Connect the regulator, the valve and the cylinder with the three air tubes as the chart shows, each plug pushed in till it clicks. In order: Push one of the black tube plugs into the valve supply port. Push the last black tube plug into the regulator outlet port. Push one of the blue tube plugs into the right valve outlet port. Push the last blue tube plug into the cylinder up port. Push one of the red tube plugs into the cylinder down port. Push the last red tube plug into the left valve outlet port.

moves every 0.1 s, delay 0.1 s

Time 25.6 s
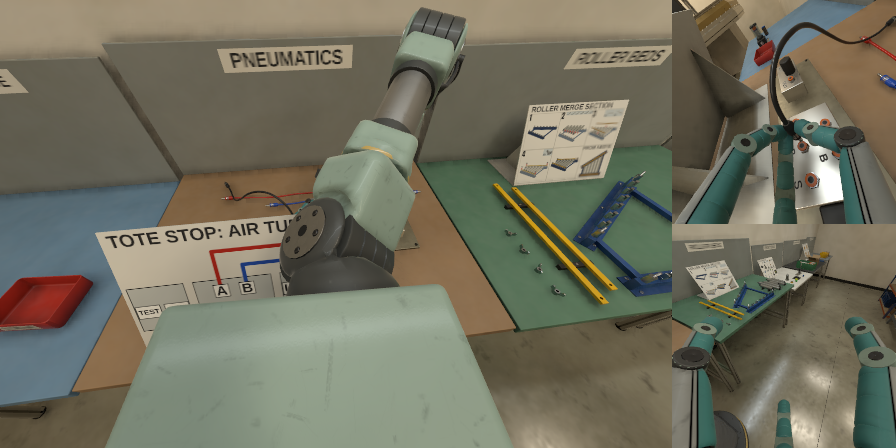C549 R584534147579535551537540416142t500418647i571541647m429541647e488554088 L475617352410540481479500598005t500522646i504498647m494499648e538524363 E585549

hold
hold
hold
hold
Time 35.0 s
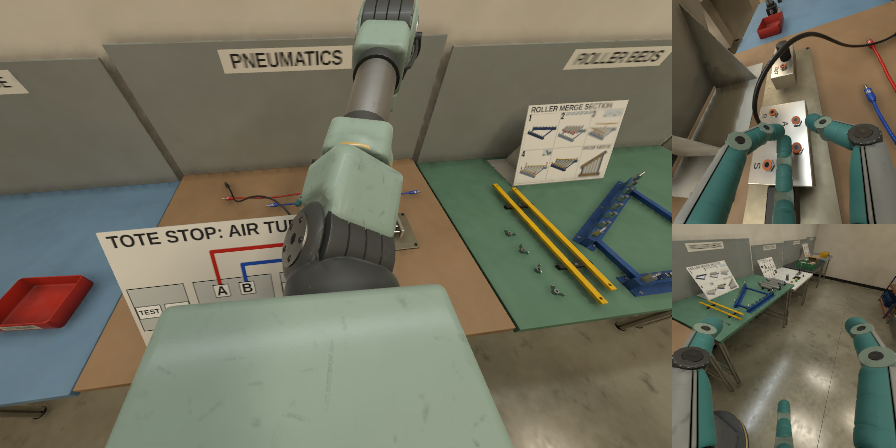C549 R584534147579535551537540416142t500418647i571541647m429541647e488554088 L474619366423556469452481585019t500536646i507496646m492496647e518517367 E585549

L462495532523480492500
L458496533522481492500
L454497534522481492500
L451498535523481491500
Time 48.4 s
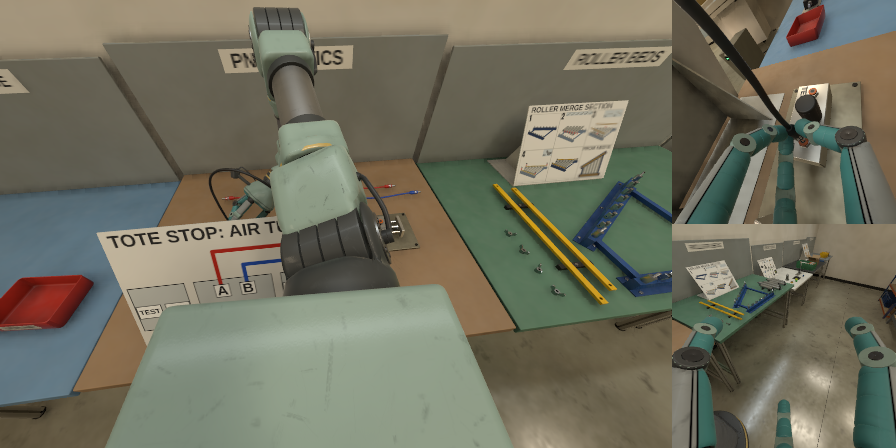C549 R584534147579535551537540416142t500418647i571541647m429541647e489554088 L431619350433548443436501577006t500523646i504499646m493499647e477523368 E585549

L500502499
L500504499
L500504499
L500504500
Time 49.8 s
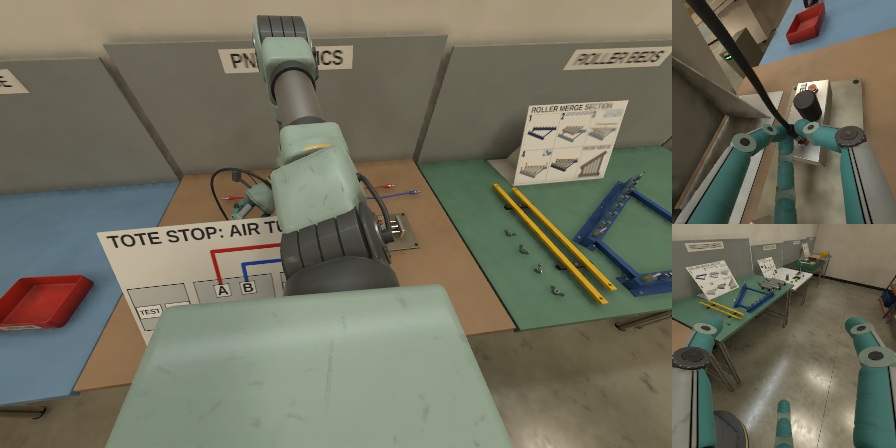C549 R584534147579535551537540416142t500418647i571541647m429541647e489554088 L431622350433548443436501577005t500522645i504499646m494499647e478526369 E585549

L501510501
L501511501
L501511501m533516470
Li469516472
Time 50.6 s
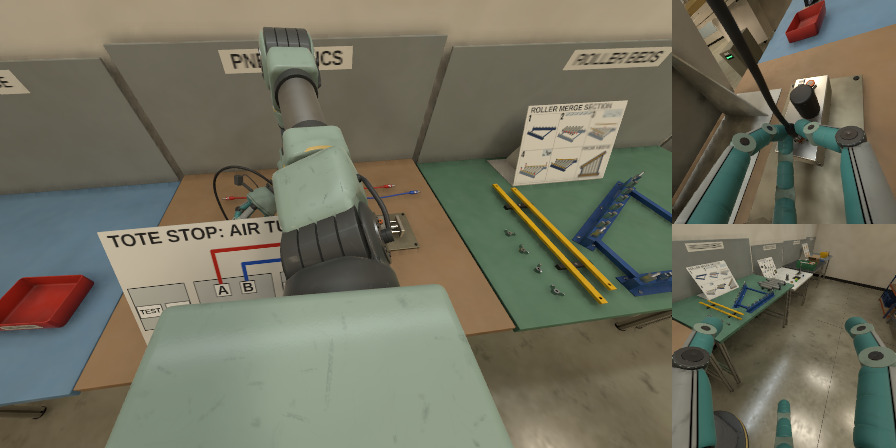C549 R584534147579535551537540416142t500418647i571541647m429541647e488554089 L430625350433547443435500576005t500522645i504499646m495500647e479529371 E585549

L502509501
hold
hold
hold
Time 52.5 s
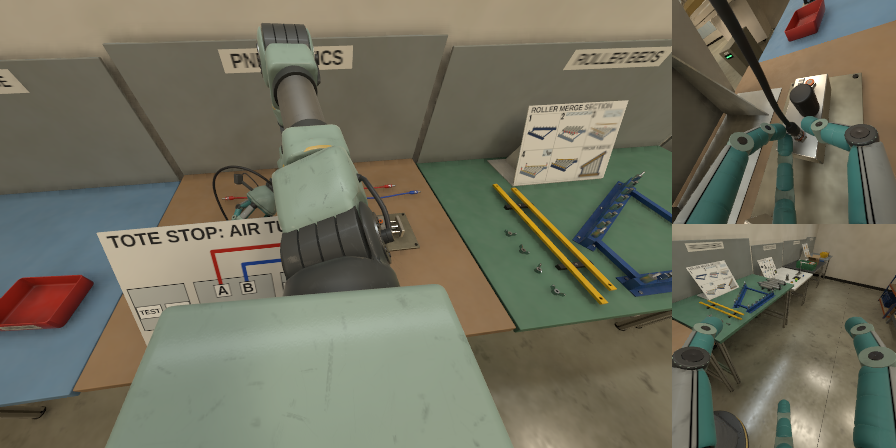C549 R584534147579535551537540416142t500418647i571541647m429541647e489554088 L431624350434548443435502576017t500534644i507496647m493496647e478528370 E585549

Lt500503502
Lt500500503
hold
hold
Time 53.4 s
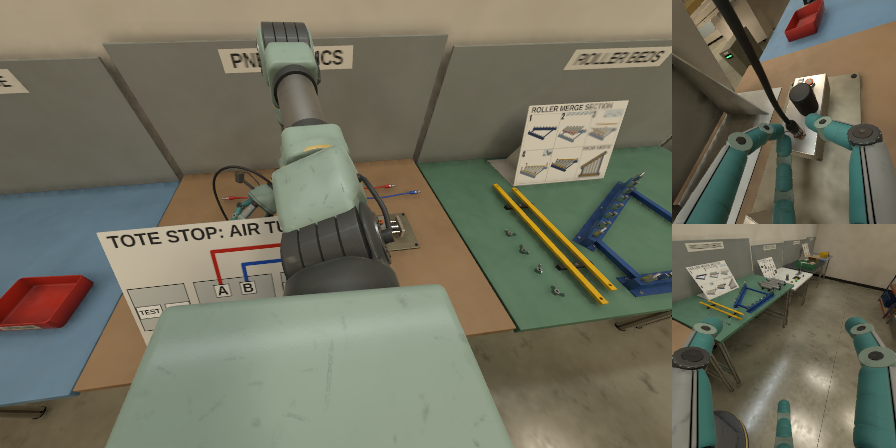C549 R584534147579535551537540416142t500418647i571541647m429541647e489554088 L434622353434548443435501576019t500536646i507496647m493496647e479526369 E585549

L525484531515483506500
L520487529520477508500
L514491525521476509500
L509494521521476509500e492496496
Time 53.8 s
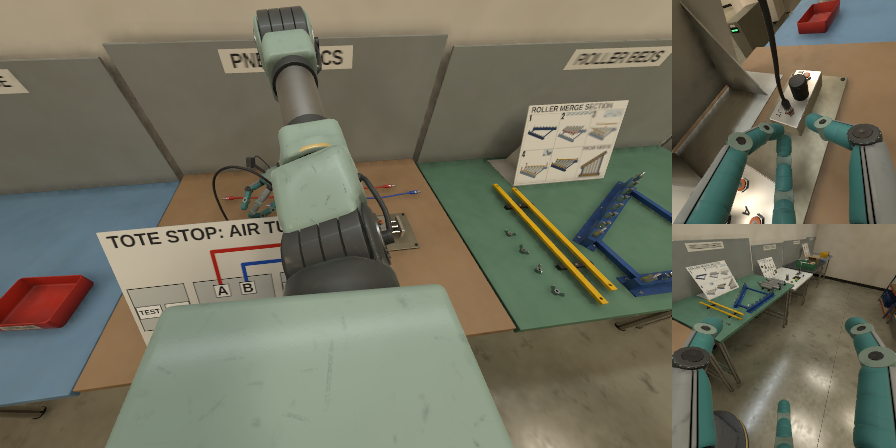C549 R584534147579535551537540416142t500418647i571541647m429541647e489554088 L442618364444556439419480556019t500536646i507496647m493496647e479523368 E585549

L507495520521476509500
L505496520521476509500
L504497519521476508500
L503498519521476508500
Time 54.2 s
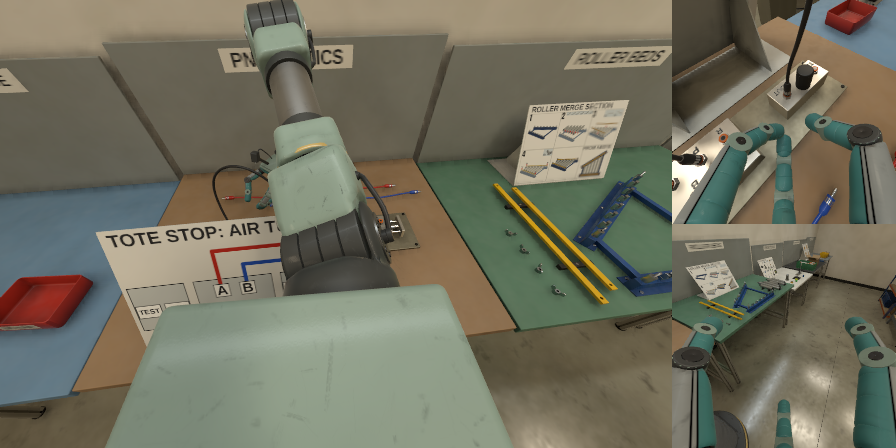C549 R584534147579535551537540416142t500418647i571541647m429541647e489554088 L445617371455566440411459521019t500536646i507496647m493496647e476521367 E585549

L503498518521476508500
L502499518521476509500
L501500518521476509500
L500501518521476509500e491493494
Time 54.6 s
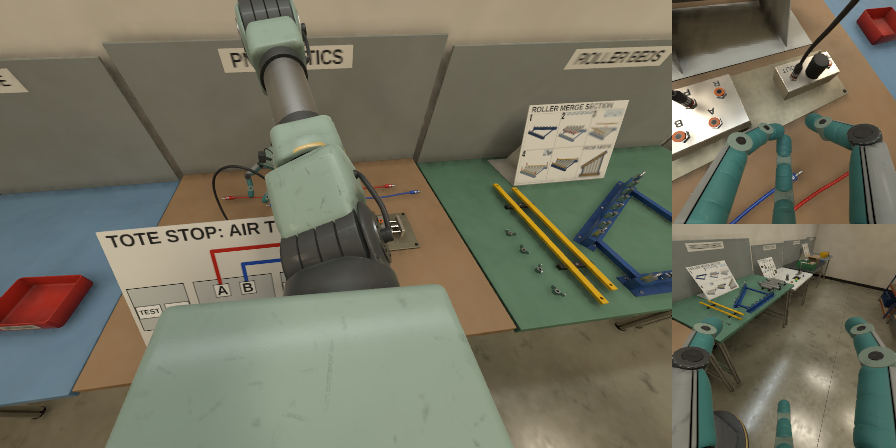C549 R584534147579535551537540416142t500418647i571541647m429541647e489554088 L446617379465577446416449481019t500536646i507496647m493496647e474519365 E585549

L500501517521476509500
L500501516521476508500
L500502516521477509500
L500502515522477509500
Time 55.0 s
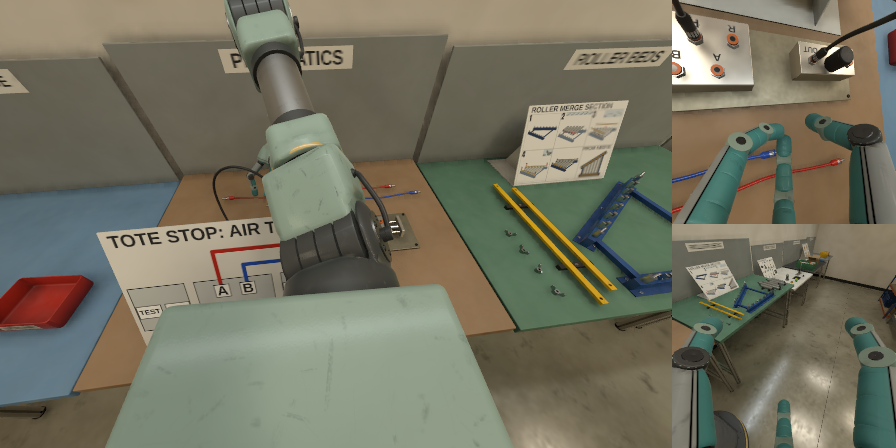C549 R584534147579535551537540416142t500418647i571541647m429541647e489554088 L446619385470586458433450444019t500536646i507496647m493496647e472516363 E585549

L500503515522476509500
L500504514521476508500
L500505514521476508500
L500505512521476509500
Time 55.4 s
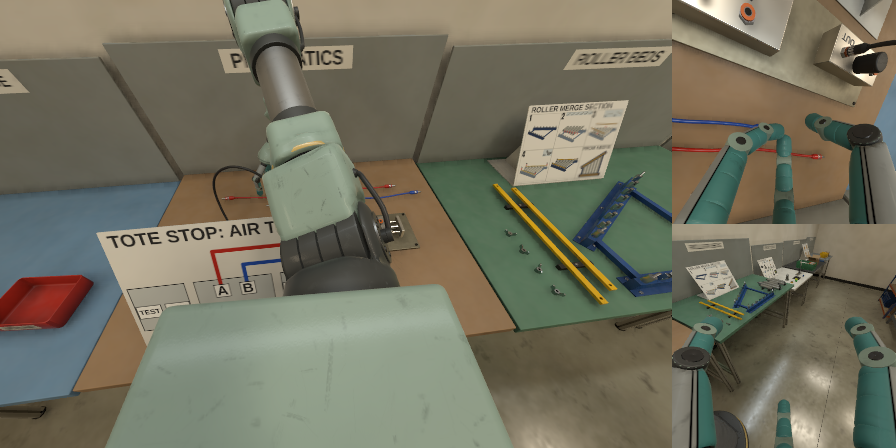C549 R584534147579535551537540416142t500418647i571541647m429541647e489554088 L446621391470592474460463416019t500536646i507496647m493496647e473513362 E585549

L500506511521476509500e520494503
L500506510520478508500e529498507
L500507509519479508500e539501510
L501509508518480507500e548508513
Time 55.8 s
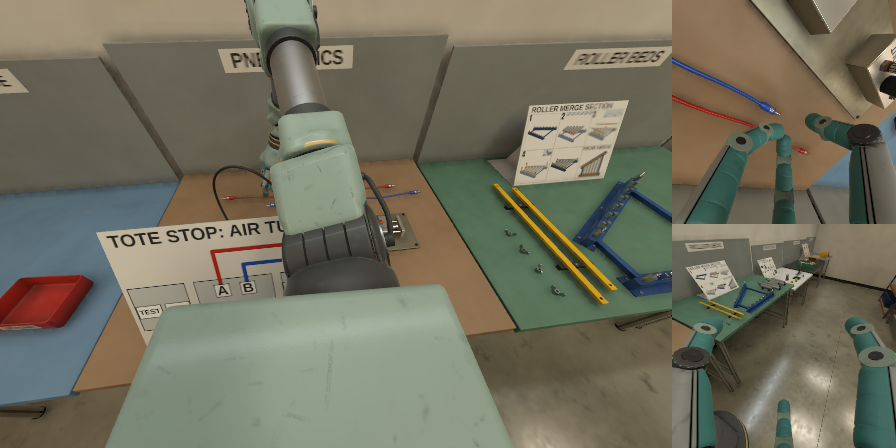C549 R584534147579535551537540416142t500418647i571541647m429541647e489554088 L446623396466593488490484402019t500536646i507496647m493496647e483512365 E585549

L501512507517480507500e552517515
L499514506514484506500e542521513
L498514504510490504500e526519509
L498510502505495502500
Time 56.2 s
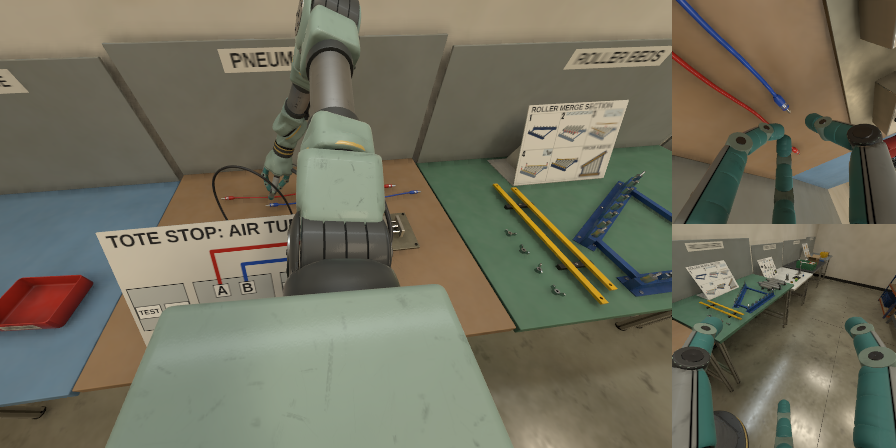C549 R584534147579535551537540416142t500418647i571541647m429541647e489554088 L445628399460591497511502401019t500536646i507496647m493496647e498518369 E585549

hold
hold
L500499499
hold
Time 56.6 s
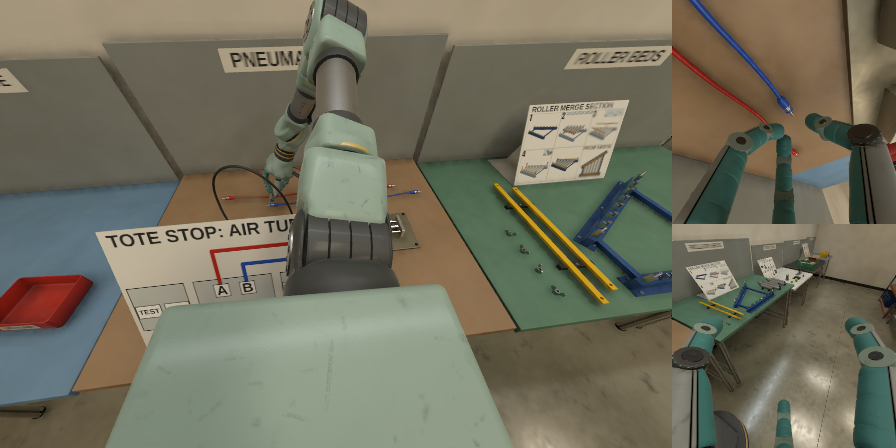C549 R584534147579535551537540416142t500418647i571541647m429541647e489554088 L446629399459591498513503401019t500536646i507496647m493496647e500520370 E585549

hold
L499502500
L499506500501501500500
L500513501
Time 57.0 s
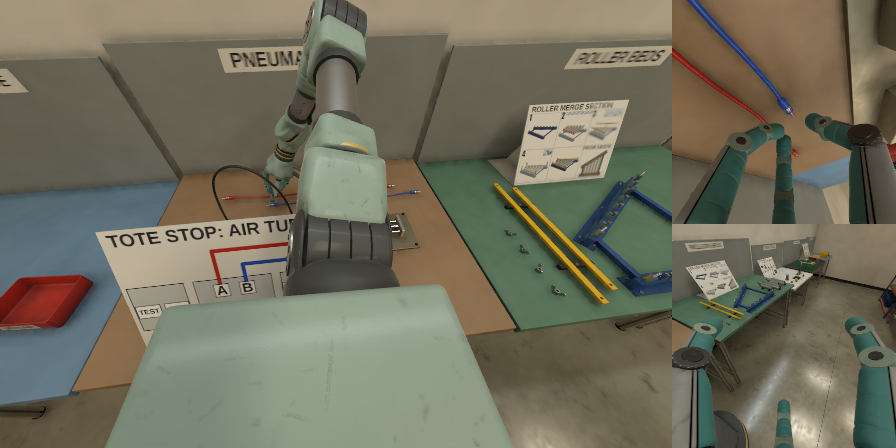C549 R584534147579535551537540416142t500418647i571541647m429541647e489554088 L445631399459591498512504401019t500536646i507496647m493496647e500521370 E585549

L500519501500502500500e504517506
L500522501e505521507
L500520500e505522507
L500516500e502515504
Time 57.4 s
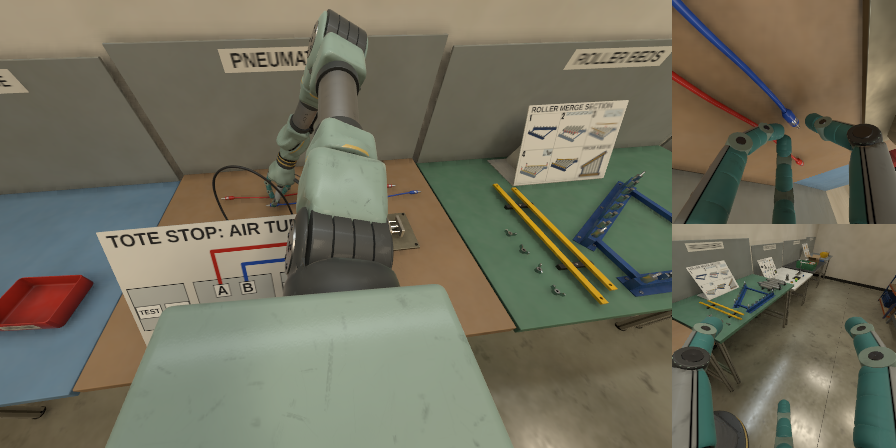C549 R584534147579535551537540416142t500418647i571541647m429541647e489554088 L446638399459591499511503401019t500536646i507496647m493496647e501528373 E585549

L500511499e503512503
L499505500e502505501
L499502499e501504501
hold
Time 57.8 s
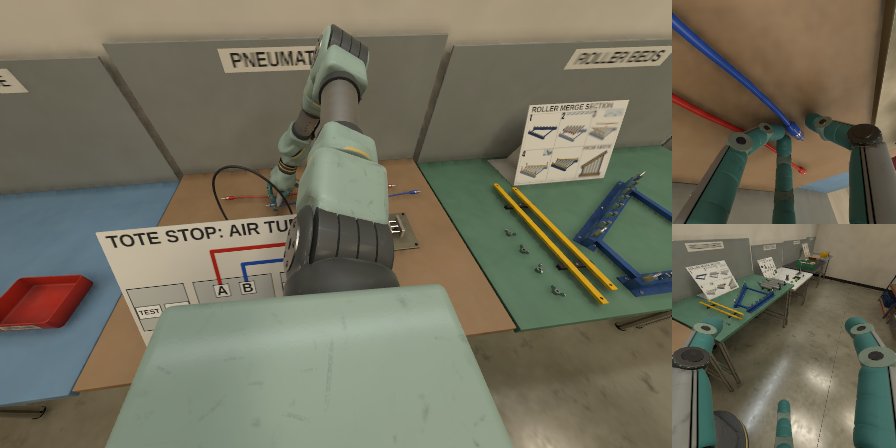C549 R584534147579535551537540416142t500418647i571541647m429541647e489554088 L446641400459591499511504401019t500536646i507496647m492496647e502531374 E585549

Li500500499
hold
Li501500499
Li501500500
Lt500496500i497502500m504502499
L499500499
L499501500t500496500
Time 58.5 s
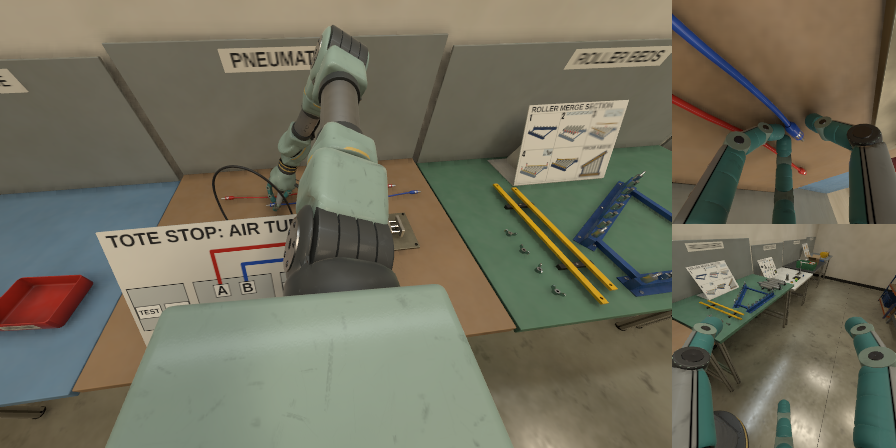C549 R584534147579535551537540416142t500418647i571541647m429541647e489554088 L446641399459591499511503401017t500534646i507497646m493496647e501531374 E585549

L499502499t500496500i497501500
Lt500496500e503504501
L499502500t500496500
Lt500496500
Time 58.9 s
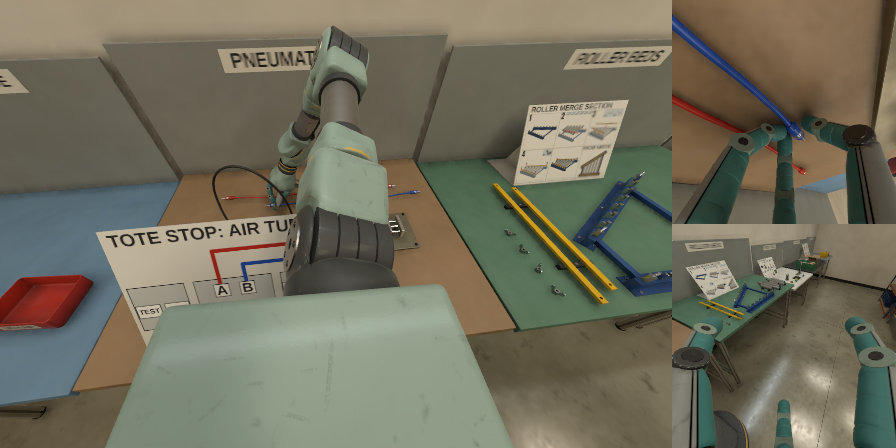C549 R584534147579535551537540416142t500418647i571541647m429541647e489554088 L446642400459591499511504401013t500530646i505498647m492497648e502532374 E585549

L499502500t500496500
Lt500496500
Lt500495500
Lt500500501i499500500
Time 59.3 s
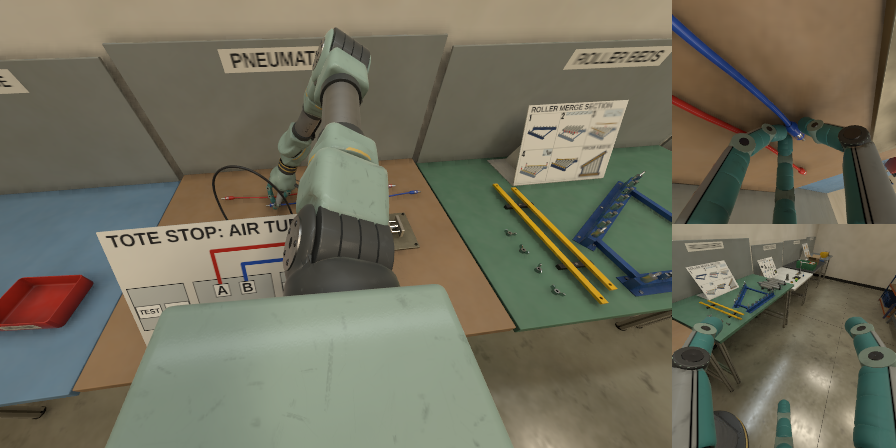C549 R584534147579535551537540416142t500418647i571541647m429541647e489554088 L445642400459591499511503401010t500526646i505498647m492497648e502532374 E585549

Lt500492497i489506493m514506492
Lt500485493i480511485m523512484
Lt500479490i474515478m529515477
Lt500481491
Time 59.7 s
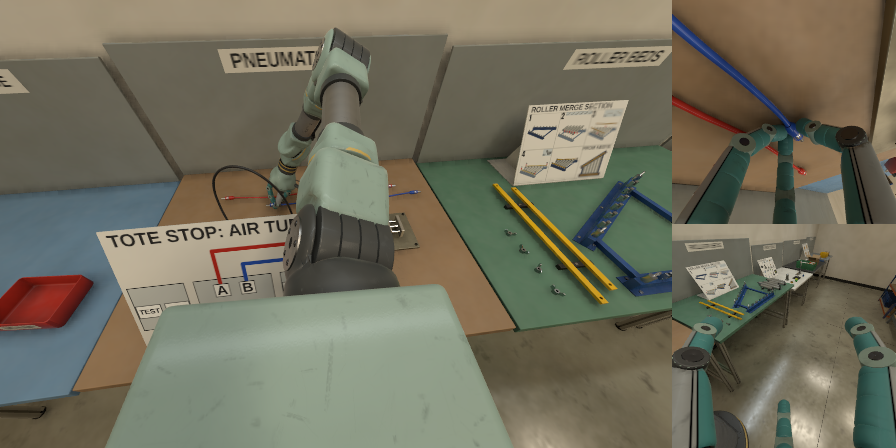C549 R584534147579535551537540416142t500418647i571541647m429541647e489554088 L445642400459591499511503401006t500523645i504499646m494499647e502532374 E585549

Li474514479
L500498500
L500486499e506489497
L501470497500501498500e509478494
L505454493499503491500t500488495i481510487m521509486e499458487
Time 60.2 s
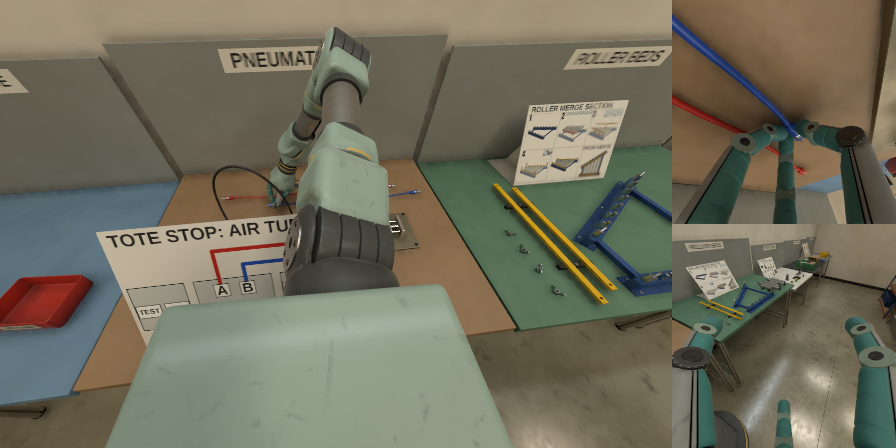C549 R584534147579535551537540416142t500418647i571541647m429541647e489554088 L446639399459591499511503401005t500522645i504499646m494500647e504529373 E585549

L509446487498504483500t500487494i479510485m522510484e483445480
L511448482497506476500
L512455478496507471500t500484493i477512482m525511482
L514464476495508468500t500482492i475513480m527512479
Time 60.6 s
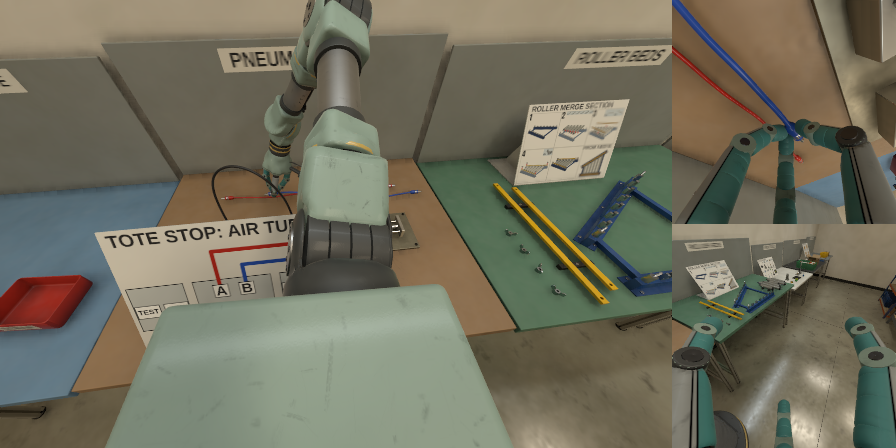C549 R584534147579535551537540416142t500418647i571541647m429541647e489554088 L450621395480598498505499400006t500522645i504499646m494500647e493508364 E585549

L517471475494508467500t500482491i474514478m528513477
L519476475494508468500t500482491
L521480475495508468500
L521484475495508468500m528513478
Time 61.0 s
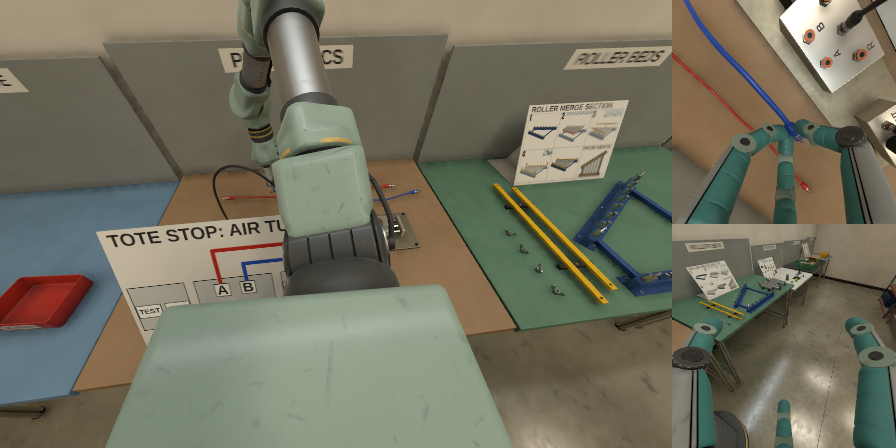C549 R584533147579535551537540416142t500418647i571541647m429541647e489554088 L458611386520598492493494400005t500522645i504499646m494500647e475500355 E585549

L522487475495508468500e447509482
L521491476495508468500
L520496477495508468500
L518502479494508467500t500487495i479511485m522510484
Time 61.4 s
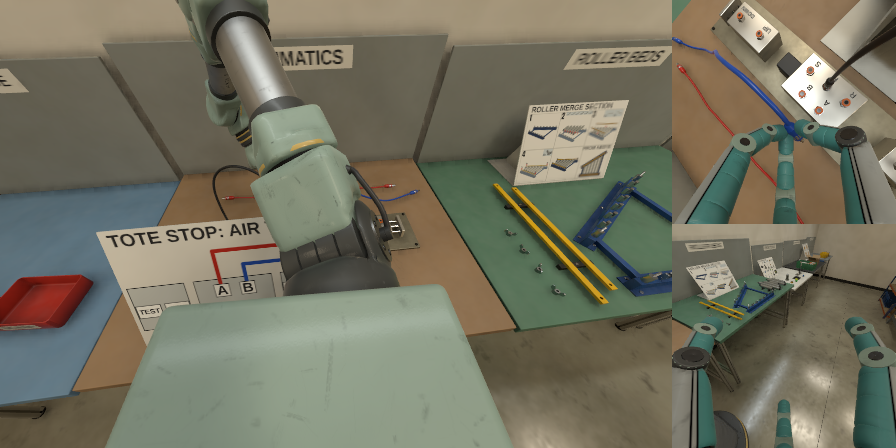C549 R584534147579535551537540416142t500418647i571541647m429541647e489554088 L467606377556581484480494402005t500522645i504499646m494500647e456506349 E585549

L518507482495508468500t500488495i480510486m521509485
L516516485495508470500e456559495
L514524487496507473500
L509527490497505481500
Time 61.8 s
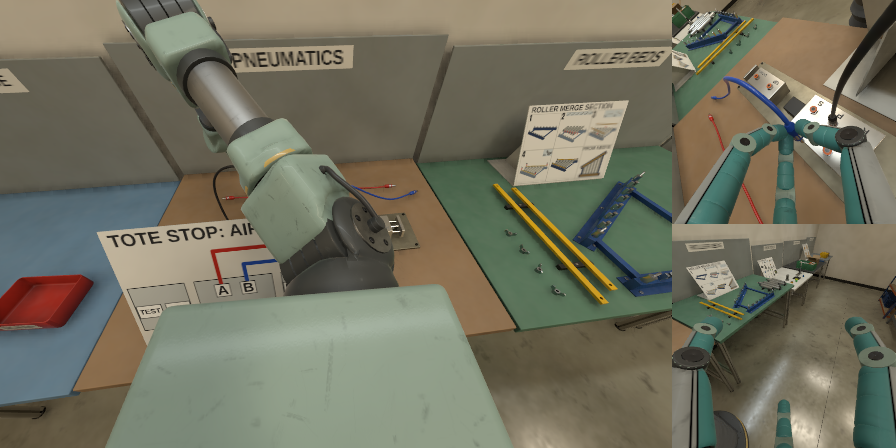C549 R584534147579535551537540416142t500418647i571541647m429541647e489554088 L474609370581552472469498405006t500522645i504499646m494500647e440526347 E585549

L505524494498503490500
L503514498
hold
L501500500
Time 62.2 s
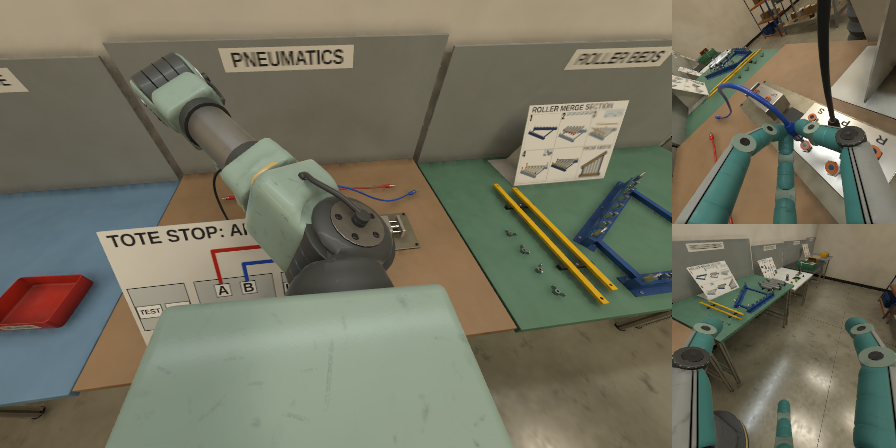C549 R584533147579535551537540416142t500418647i571541647m429541647e490554088 L476617367586540468465500406006t500522645i504499646m494500647e438536348 E585549

hold
hold
hold
hold
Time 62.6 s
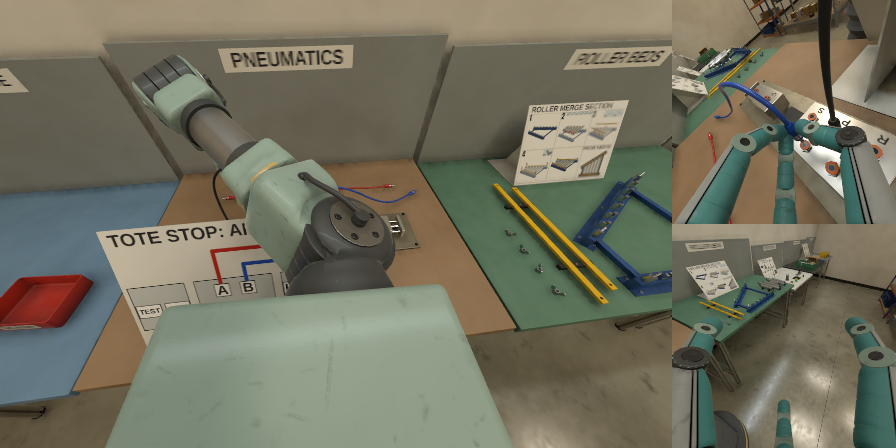C549 R584534147579535551537540416142t500418647i571541647m429541647e489554088 L476617368586541468465500406006t500522645i504499646m494500647e437536348 E585549

L500504501500500498500e492512495
L499509502500500496500t500485493i477512482m524511482e487522491
L499509501t500484493i476512482e488521492
L500507500m525512481
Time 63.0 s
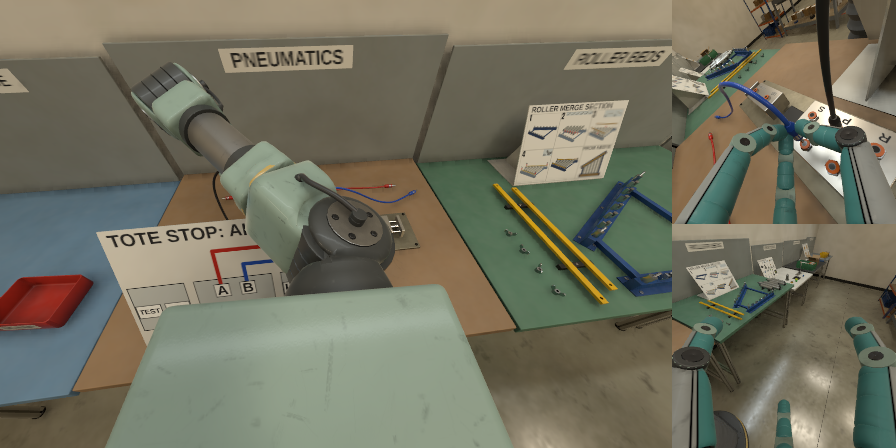C549 R584534147579535551537540416142t500418647i571541647m429541647e489554088 L475619368587538468465501406006t500522645i504499646m494500647e434542346 E585549

L502504500
L502503500
L502503500
L501503500e497506498
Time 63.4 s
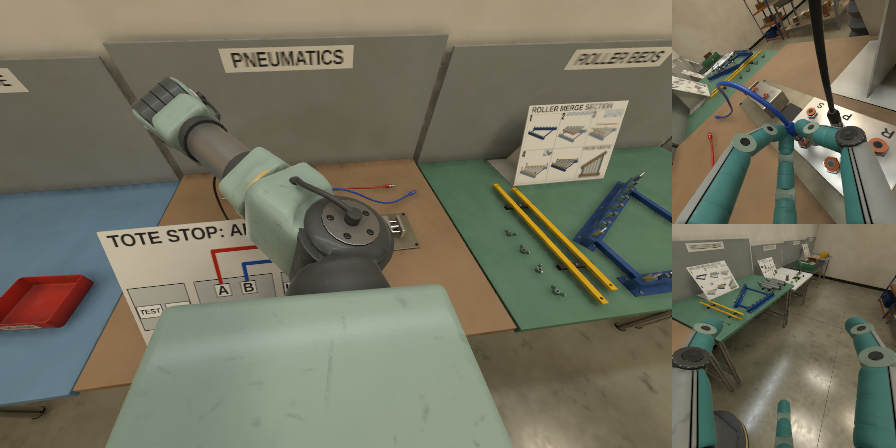C549 R584534147579535551537540416142t500418647i571541647m429541647e489554088 L476621368587538468465501406006t500522645i504499646m494500647e434543346 E585549

L501504500e496506496
L500504500e496506496
Lt500481491i473514478m528513478
Lt500479489i471515474m530514474
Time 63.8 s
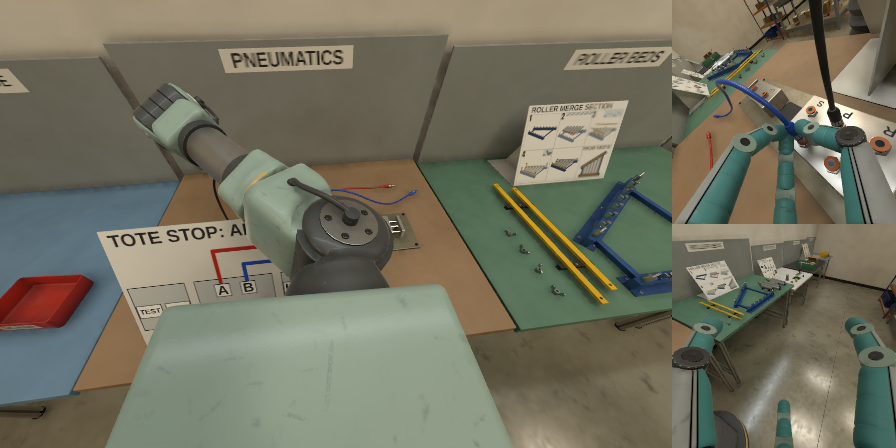C549 R584534147579535551537540416142t500418647i571541647m429541647e489554088 L476622368587537468465501406005t500522645i504499646m494500647e433545345 E585549

Lt500477488i468517471m533516471
L501501500
Li469517471
L500501500
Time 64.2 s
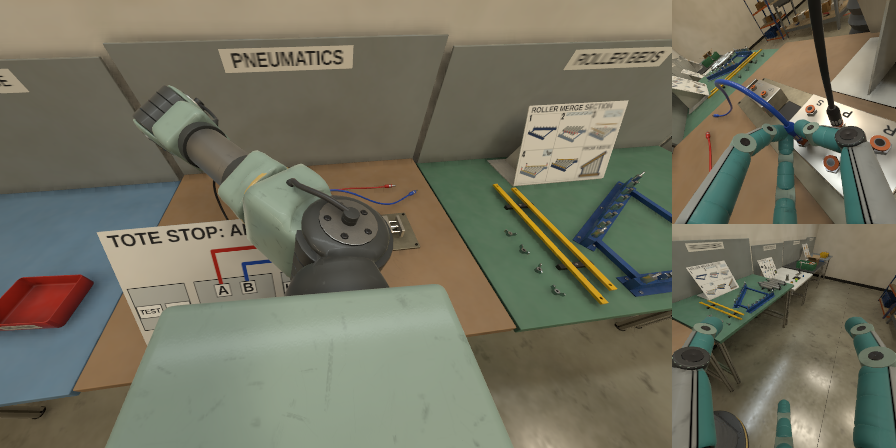C549 R584534147579535551537540416142t500418647i571541647m429541647e489554088 L476623368587538468465501406005t500521645i504499646m495500647e433545345 E585549

L500503500
L500505500
L500506500
L500506500
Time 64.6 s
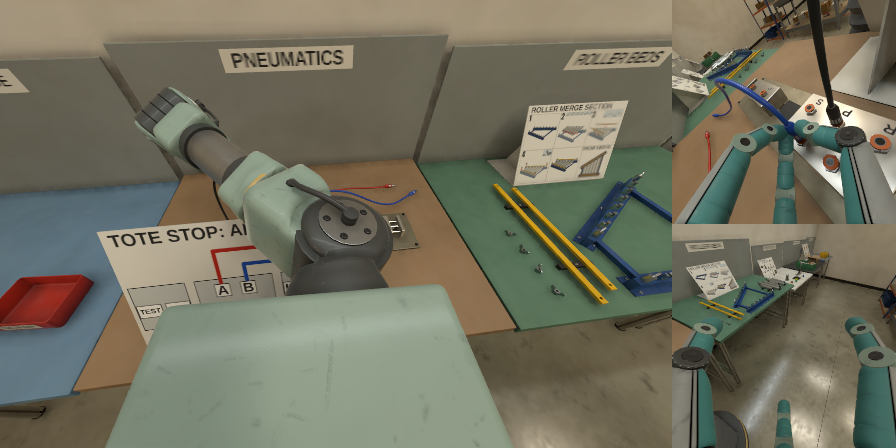C549 R584534147579535551537540416142t500418647i571541647m429541647e489554088 L476624368587537468465501406005t500522645i505499646m495500647e433547345 E585549

L500507500
L499507501
L499507501
hold
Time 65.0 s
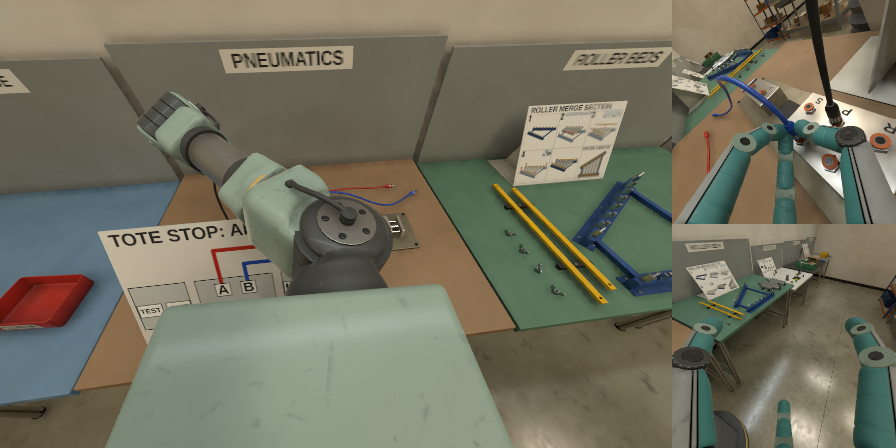C549 R584534147579535551537540416142t500418647i571541647m429541647e489554089 L476625369587537468466501406005t500522645i505499646m495500646e432548345 E585549

L500505500
L500505500
L500505501
L499505501
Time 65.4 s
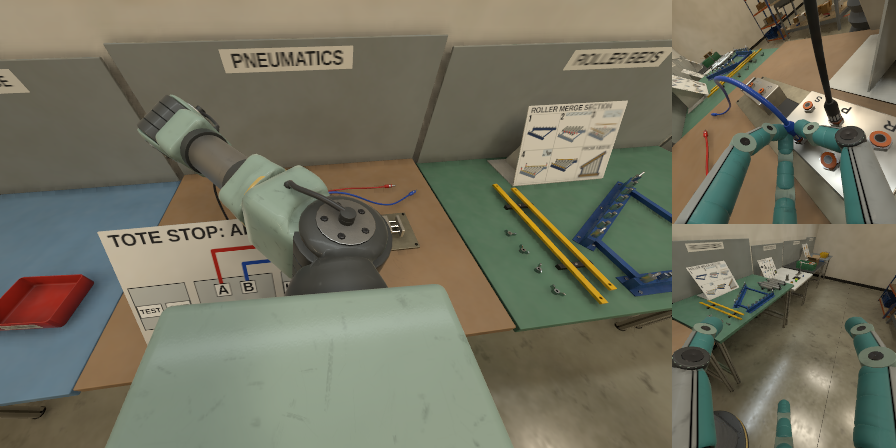C549 R584534147579535551537540416142t500418647i571541647m429541647e489554089 L476625369587537468466501406005t500522645i505499646m496500646e432549345 E585549

hold
hold
L500502501e496501495
L500499501
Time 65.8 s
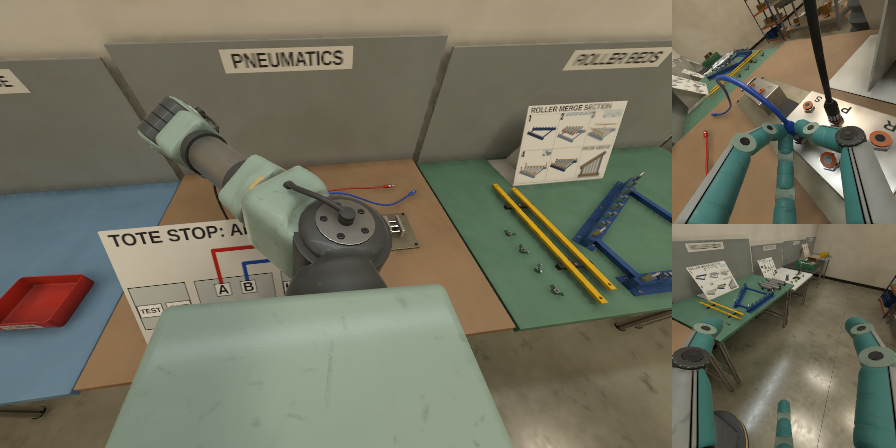C549 R584534147579535551537540416142t500418647i571541647m429541647e489554089 L476625369587537468466501406005t500522645i505499646m496500646e432549345 E585549

L500498501
hold
hold
hold
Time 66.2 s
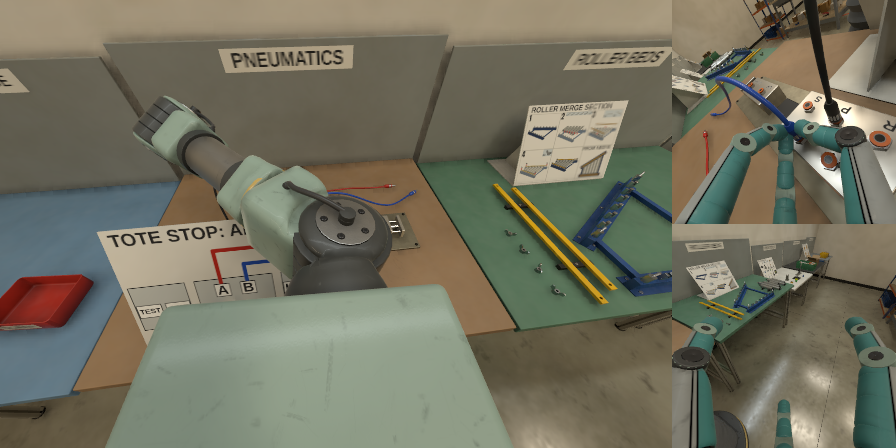C549 R584534147579535551537540416142t500418647i571541647m429541647e489554088 L476625368587538468465501406005t500522645i505499646m495500647e431549343 E585549

L499498501
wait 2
Lt500496497i484508488m517507488
Lt500513499i502497500m498496499
Lt500512498m498496499
L500498500t500512498m499496500
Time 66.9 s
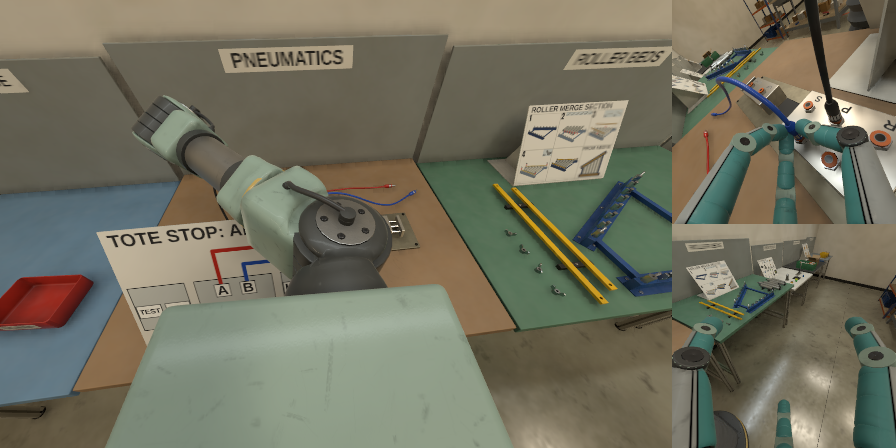C549 R584534147579535551537540416142t500418647i571541647m429541647e489554088 L475625368587538468465501406010t500527644i506499646m493499646e431548343 E585549

Lt500508501
L501498499t500503502i500499500
Lt500500503
hold
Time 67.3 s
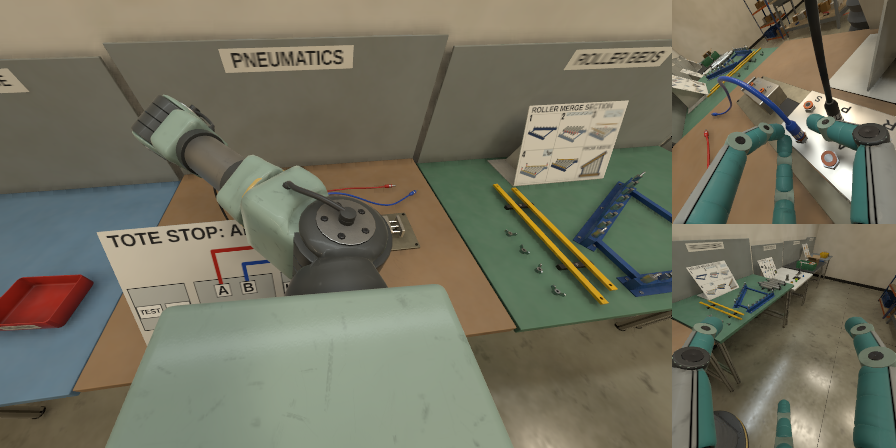C549 R584534147579535551537540416142t500418647i571541647m429541647e489554088 L475624368587538468465501406020t500537645i507496647m492496647e431548343 E585549

hold
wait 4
L501500500
hold
hold
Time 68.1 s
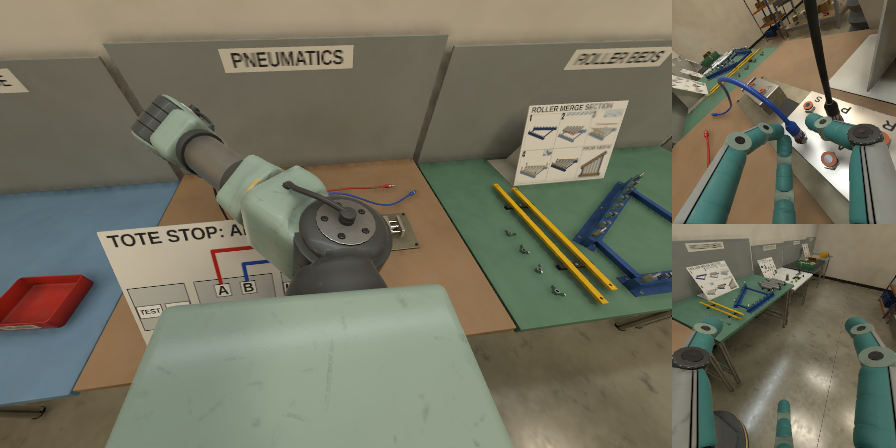C549 R584534147579535551537540416142t500418647i571541647m429541647e489554088 L476625368587538468465501406019t500536646i507496647m492496647e431548343 E585549

L501499500
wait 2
L492491504
L484482508502502500500
L485471513510508501500
